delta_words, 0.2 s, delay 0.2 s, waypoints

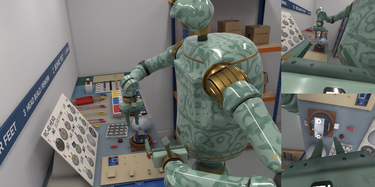R -82 609 1122, 1 100 -1, -90 0 -44, 35. L 47 509 790, -13 1 99, 99 0 13, 110. Base. Camera 718, -3 37 93, 100 7 0

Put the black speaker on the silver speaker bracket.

R left 72 down 77 away 5 cw 19 L right 0 cw 1 B500500500
